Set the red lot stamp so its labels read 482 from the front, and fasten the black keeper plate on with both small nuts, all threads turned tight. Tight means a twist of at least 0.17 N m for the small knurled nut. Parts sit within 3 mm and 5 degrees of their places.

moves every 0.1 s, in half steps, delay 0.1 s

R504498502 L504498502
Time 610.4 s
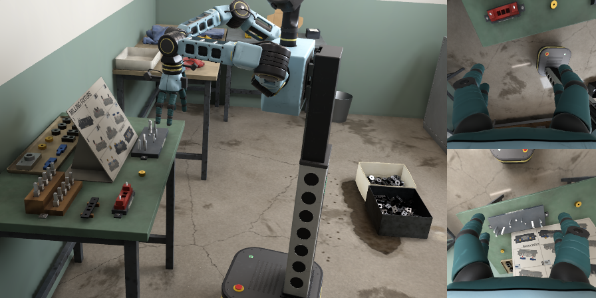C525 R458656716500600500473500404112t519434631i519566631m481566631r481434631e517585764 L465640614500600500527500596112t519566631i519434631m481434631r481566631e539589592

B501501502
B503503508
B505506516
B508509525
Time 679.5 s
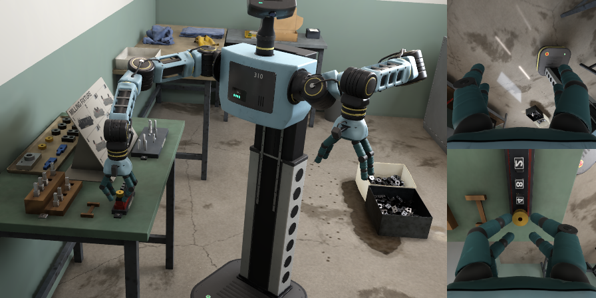C525 R427701589499600500598501517026t518479631i519521631m481521631r481480631e433623662 L585640537500600500423500564112t519566631i519434631m481434631r481566631e635589595

R520500513500364500500t501500500m500495500r500505500
R508498507500448500500t500501500i500499500m500499500r500501500
R494498499500544500500t499511496i500487495m500488495r500512495
R484498495500618500500t499520492i500475488m500476488r500524488e509498486
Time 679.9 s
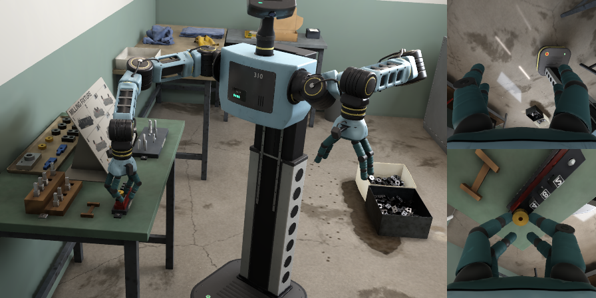C525 R429701589499600500587501548020t518481631i519517631m481512629r481488629e433623663 L585640537500600500423500564112t519566631i519434631m481434631r481566631e635589595

R478500497499644498500t500524489i500468482m500470483r500530483e508494487
R476498501500650500500t500522490i500471484m500480488r500520488e507496492
R478498507498652501500t500517493i500477489m500487493r500513493e502496499
R478498511498652501500t500505498i500492497m500496498r500504498
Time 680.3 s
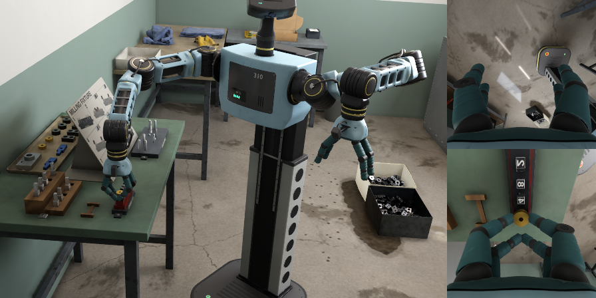C525 R425702589500600500597500474018t518482630i519516630m481505626r481495626e434623662 L585640537500600500423500564112t519566631i519434631m481434631r481566631e635589595

R481498515498636501500t500499500i500501500m500501500r500499500
R493498508500552500500t500496500i500503500m500503500r500497500
R507498500500456500500i500503500m500503500r500497500
R515498493500384500500
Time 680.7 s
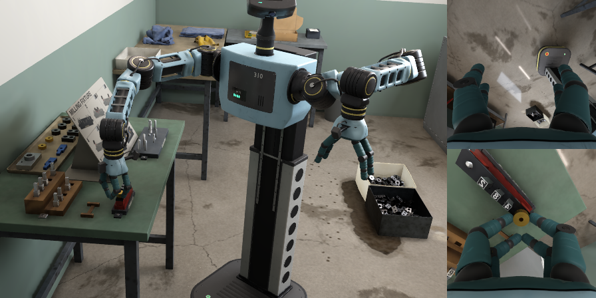C525 R424701590499600500577500436024t518479630i519520631m481508627r481492627e433622662 L585640537500600500423500564112t519566631i519434631m481434631r481566631e635589595

R521498494500356500500t501500500
R524500499500350500500m500506502r500494502
R525500503500348500500t501503501i500496501m500506505r500494505
R523500510500348500500t500503500m500505504
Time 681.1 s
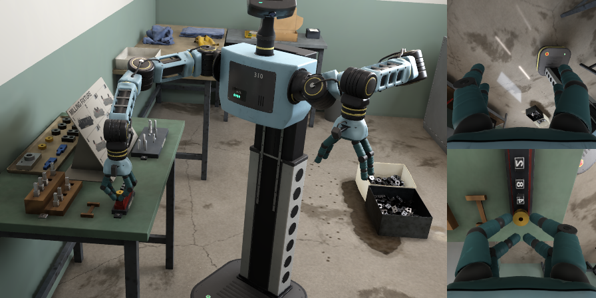C525 R428701589500600500596501528023t519480631i519519631m481514629r481487629e433623662 L585640537500600500423500564112t519566631i519434631m481434631r481566631e635589595

R520498513500364500500t500504501r500497503
R508500507500448500500t500504499i500494498m500497499r500503499
R494500499500544500500t500513495i500480491m500483492r500518492
R484500495500618500500t500520490i500469483m500472484r500528484e509498483
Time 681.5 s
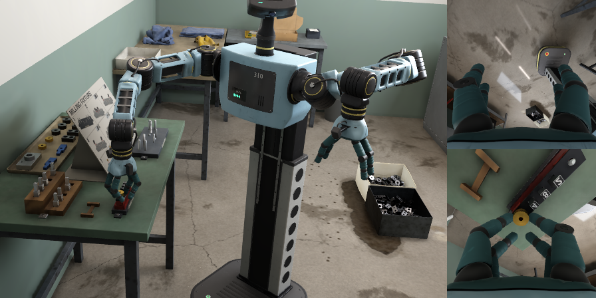C525 R429702589500600500583501556020t519481631i519517631m481511629r481489629e433624663 L585640537500600500423500564112t519566631i519434631m481434631r481566631e635589595

R478498497500644500500t500518492i500473486m500478488r500522488
R476498501500650500500i500474487m500484492r500516491
R476496508500652500500t500513495i500480491m500489494r500511494
R477496513498652501500t500504499i500493498m500496498r500504498
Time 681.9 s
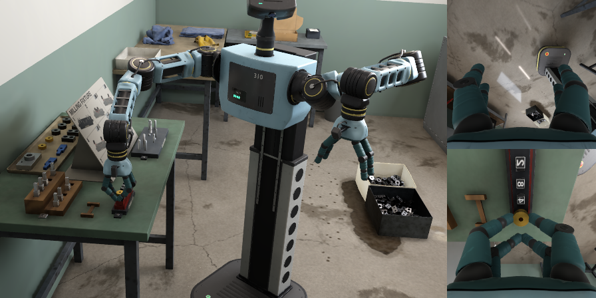C525 R425702589500600500597500474018t519482630i519517631m481506627r481495627e434623662 L585640537500600500423500564112t519566631i519434631m481434631r481566631e635589595

R481496515498636501500t500499500i500501500m500501500r500499500
R493498508498552501500t500497500i500503500m500503500r500497500
R507498500500456500500t500497500i500503500m500503500r500497500
R518498494500384500500
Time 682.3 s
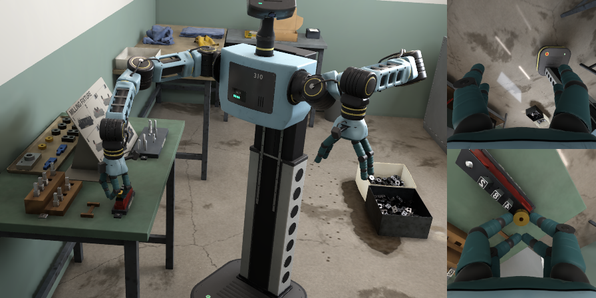C525 R424701590499600500577500436024t519479630i519520631m481508627r481492627e433623663 L585640537500600500423500564112t519566631i519434631m481434631r481566631e635589595

R522498493500356500500t500499500m500503500r500497500
R523500497500350500500t500501500i500501500m500508502r500491502
R524500505500348500500t500503501i500495500m500506504r500494504
R524500512500348500500
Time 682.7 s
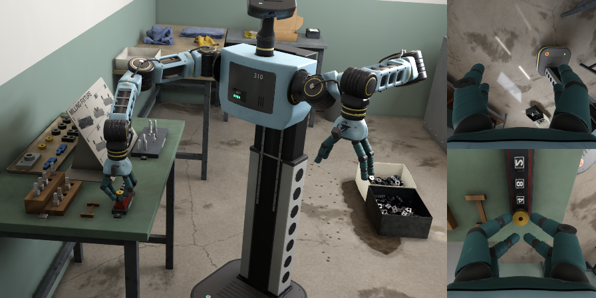C525 R428701589500600500596500528023t519480631i519519631m481515630r481485630e433624662 L585640537500600500423500564112t519566631i519434631m481434631r481566631e635589595

R521498514500364500500t500501500r500499502e495494504
R508500507500448500500t500505498i500493497m500495498r500505498
R493500498500544500500t500514494i500480491m500481491r500519491
R482498493500618500500t500522490i500470483m500471483r500529483
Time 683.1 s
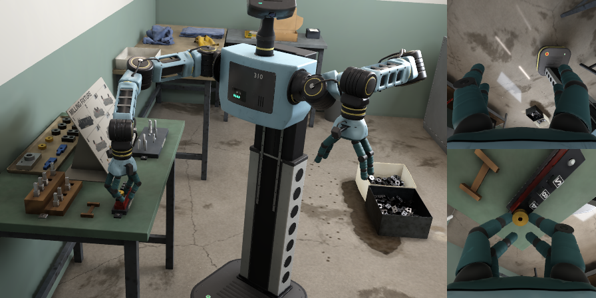C525 R429702589500600500587500549019t519481630i519516630m481507627r481494627e433623663 L585640537500600500423500564112t519566631i519434631m481434631r481566631e635589595

R478498497500644500500m500476486r500524486
R476498501500650500500t500521491i500470484m500481489
R475498507500652500500t500516494i500477489m500486492r500514492
R477496513498652501500t500505499i500492498m500495498r500505498
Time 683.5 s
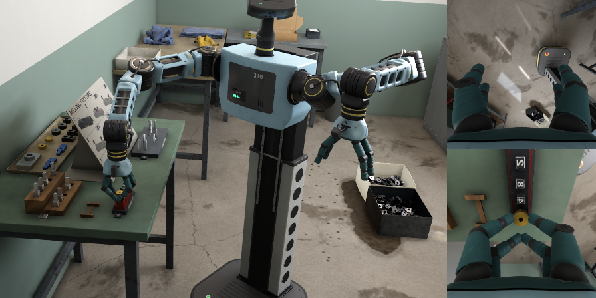C525 R425702589500600500593500463018t519482630i519516630m481505626r481495627e434623662 L585640537500600500423500564112t519566631i519434631m481434631r481566631e635589595

R481496517498644501500t500499500i500501500m500501500r500499500
R488498514500602500500t500497500i500503500m500503500r500497500
Rt500497500m500503500
hold
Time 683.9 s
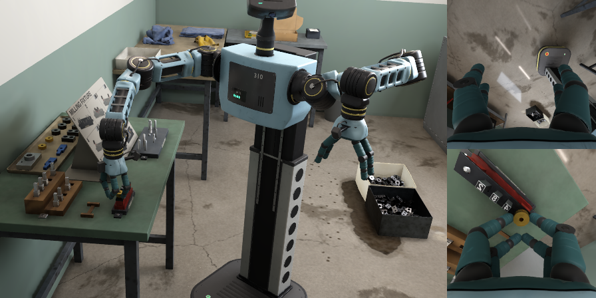C525 R423702591500600500559500419025t519479630i519520631m481508627r481492627e433623663 L585640537500600500423500564112t519566631i519434631m481434631r481566631e635589595

Rt500499500r500499500
Rt500502500
R500498503498492501500t500502500i500501500m500505501r500495501
R506498498498450501500t500501500m500509502r500491502
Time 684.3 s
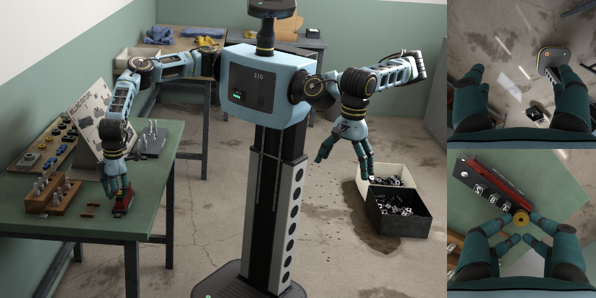C525 R423702591500600500560500420024t519480630i519520631m481510627r481491627e433623663 L585640537500600500423500564112t519566631i519434631m481434631r481566631e635589595

R512498493500402500500t500499500r500491502
R520500490500366500500i500501500m500506502r500494502
R522500493500352500500t500499501m500504502r500495502
R524500499500350500500e504496495
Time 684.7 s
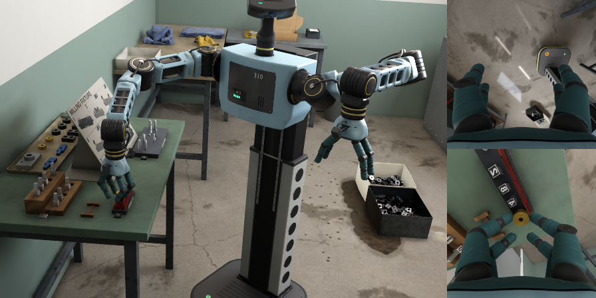C525 R425702589500600500596500473026t519479630i519521631m481518629r481482629e433624662 L585640537500600500423500564112t519566631i519434631m481434631r481566631e635589595

R524498505500348500500t500503501i500496501m500499502r500501502e500496500
R523498510500348500500t500505500i500496500
R520498513500366500500t500505500i500496500m500497501r500503501
R508500507500448500500t500503499i500496499m500497499r500503499
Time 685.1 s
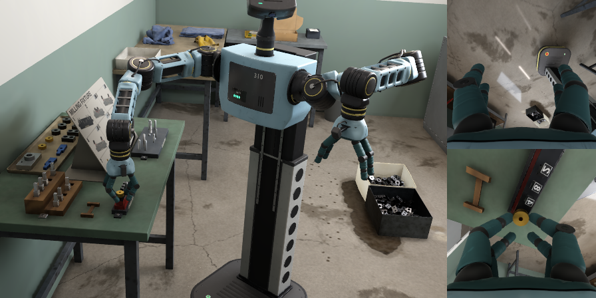C525 R429702589500600500582500557022t519481632i519519631m481517631r481483631e433623663 L585640537500600500423500564112t519566631i519434631m481434631r481566631e635589595

R494500499500544500500t500510496i500485494m500486494r500514494
R485500494500616500500t500518492i500474488m500476488r500523488
R479498496500644500500t500518492i500473487m500477488r500523488
R477498500500652500500t500519492i500473487m500485492r500515492
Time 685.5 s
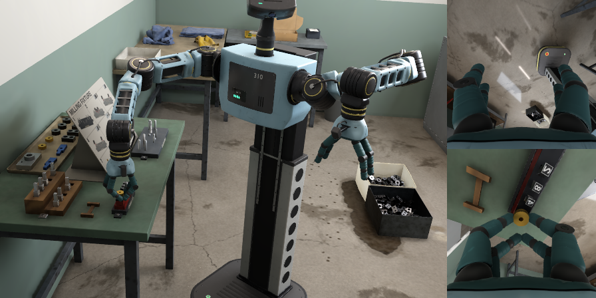C525 R427702589500600500600500508018t519483630i519517631m481505626r481494626e434623662 L585640537500600500423500564112t519566631i519434631m481434631r481566631e635589595

R476498505498652501500t500514495i500480492m500490495r500510495
R478498511498652501500t500505499i500493498m500497499r500503499
R484498515498636501500t500499500i500501500m500501500r500499500e496488505
R493498508500552500500t500497500i500503500m500503500r500497500e502492499
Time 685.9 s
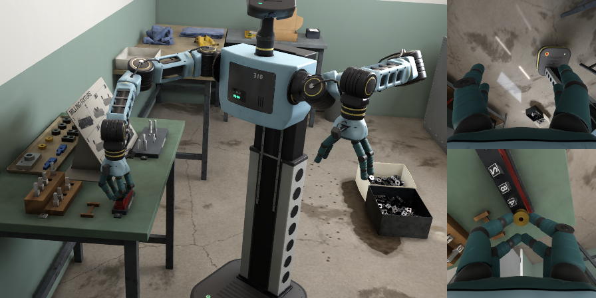C525 R424702590499600500577500436020t519481631i519518631m481506627r481493627e433623662 L585640537500600500423500564112t519566631i519434631m481434631r481566631e635589595

R506498498500456500500t500497500i500504500m500504500r500496500
R515498493500384500500
R524498495500356500500i500501500m500502500r500498500
R524498499500350500500m500502501r500498501
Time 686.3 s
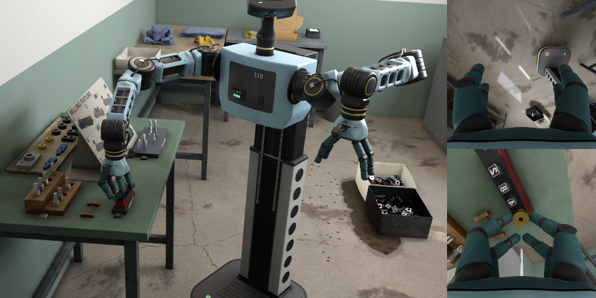C525 R426701589500600500599500484026t519478631i519521631m481510627r481490627e434623662 L585640537500600500423500564112t519566631i519434631m481434631r481566631e635589595

R524500505500348500500t500505500i500495500m500505504r500495504
R523500510500348500500t500505500
R520500513500364500500t500505500
R508498507500448500500t500504498i500494498m500497499r500503499
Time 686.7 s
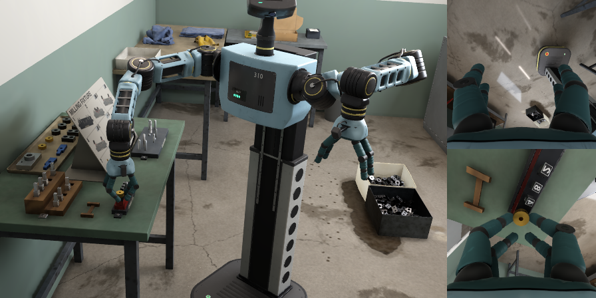C525 R430702590500600500577500563021t519481632i519518631m481515631r481485631e433623663 L585640537500600500423500564112t519566631i519434631m481434631r481566631e635589595

R494500499500544500500t500512495i500482493m500484493r500516493
R484500495500618500500t500518491i500472486m500475486r500525487
R479500496500644500500t500517492i500474487m500480489r500520489
R477498500500650500500t500517493i500475488m500485492r500515492
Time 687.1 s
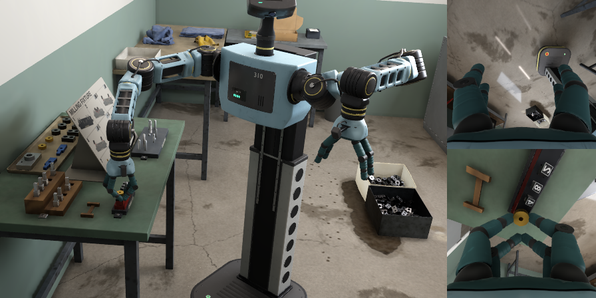C525 R427702589500600500598500518018t519482630i519517631m481505627r481494627e434624662 L585640537500600500423500564112t519566631i519434631m481434631r481566631e635589595

R478498507500652500500t500513496i500481492m500489495r500511495e503492498
R478498511498652501500t500504499i500493498m500496499r500504499
R481498515498636501500t500499500i500501500m500501500r500499500
R493498508500552500500t500497500i500503500m500503500r500497500
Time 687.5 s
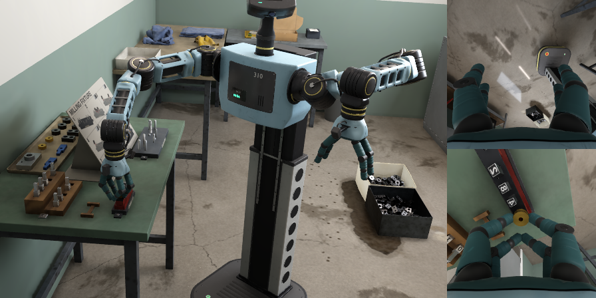C525 R424702590499600500577500436020t518481631i519517631m481506628r481494628e433622662 L585640537500600500423500564112t519566631i519434631m481434631r481566631e635589595

R507498500500456500500t500497500i500504500m500503500r500497500
R517498492500384500500
R522498493500356500500t500499500m500503500r500497500
R524500499500350500500t500501500m500509502r500491502
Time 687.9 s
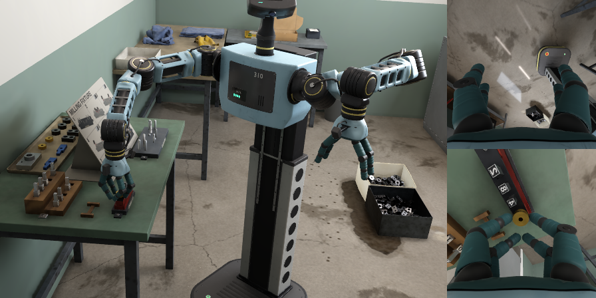C525 R425701589500600500596500473027t518478631i519521631m481509628r481491628e434623662 L585640537500600500423500564112t519566631i519434631m481434631r481566631e635589595

R525500506500348500500t500504500i500496500m500506503r500494503
R523500510500348500500m500504503r500496503
R520498513500366500500t500504500i500496500
R508498507500448500500t500501500i500499500m500501501r500499501
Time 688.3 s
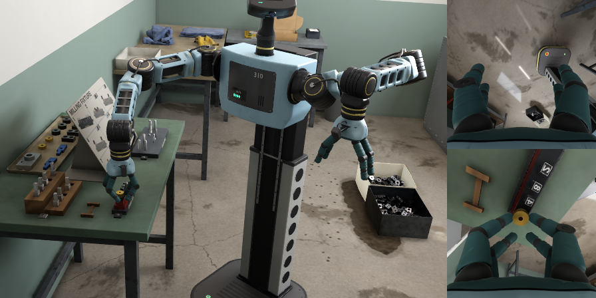C525 R430702590500600500577501563022t519481631i519519631m481515631r481485631e433623663 L585640537500600500423500564112t519566631i519434631m481434631r481566631e635589595

R493498500500544500500t500510496i500485494m500486494r500514494
R484500495500616500500t500519491i500471485m500473485r500527485
R478500497500644500500t500523489i500466480m500469481r500531481e509494488
R476498501500652500500t500521490i500468482m500479487r500521487e507492492
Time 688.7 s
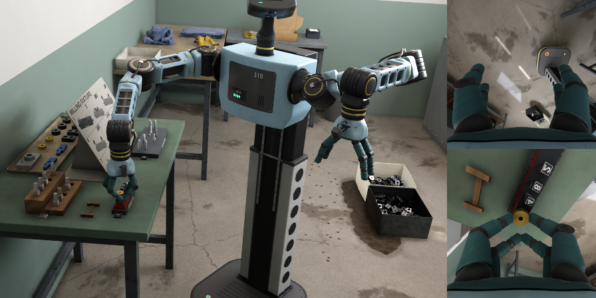C525 R428702588500600500598500519018t518482630i519516630m481505626r481495626e434624662 L585640537500600500423500564112t519566631i519434631m481434631r481566631e635589595

R476496508498652501500t500516493i500475488m500484491r500516491
R478496514498652501500t500505498i500491497m500495497r500505497
R482498519498644501500t500499500i500501500m500501500r500499500
R489498516500602500500t500497500i500503500m500503500r500497500
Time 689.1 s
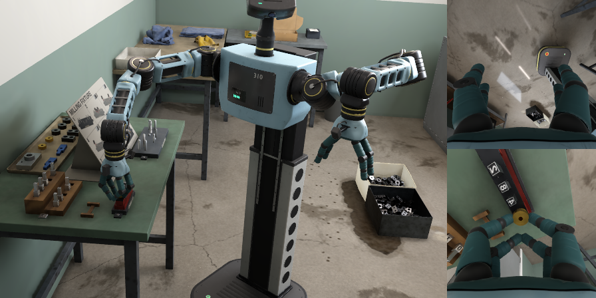C525 R424702589499600500577500436020t518481630i519517630m481506627r481494627e433622662 L585640537500600500423500564112t519566631i519434631m481434631r481566631e635589595

R494498512500556500500i500503500m500503500r500497500
hold
hold
Rt501502500m500504501r500496501
